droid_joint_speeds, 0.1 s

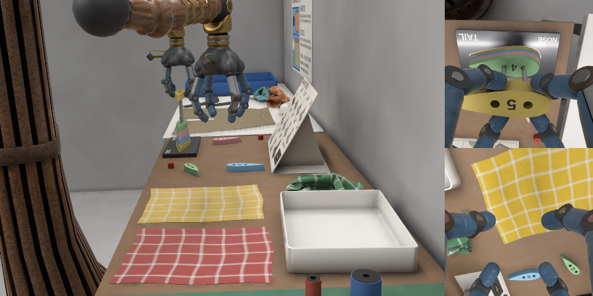R joints 93 55 -118 130 46 -94 -55, 420 -330 259, 0 0 -100, -17 99 0, 85, tips 0 -52 179, 51 0 179, 0 52 179, -52 0 179. L joints 78 70 -123 121 55 -75 -9, 465 342 227, 0 0 -100, -46 89 0, 48, tips 0 33 178, 35 2 178, -2 -34 178, -35 -1 178. Torso joints 638. Base. Camera 3 -1629 522, 29 92 -26, 95 -31 -4

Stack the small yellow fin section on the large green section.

[0.00, 0.00, 0.00, 0.00, 0.00, 0.00, 0.00, 0.57, 0.000, 0.000, 0.000, 0.000, 0.000, 0.000, 0.000, 0.000, 0.000, 0.000, 0.000, 0.000, -0.01, -0.03, -0.03, -0.05, -0.03, 0.03, -0.01, 0.83, 0.000, 0.000, -0.009, 0.000, 0.000, 0.000, 0.000, 0.000, 0.000, 0.000, 0.000, 0.000, 0.000, 0.000, 0.000, 0.00]
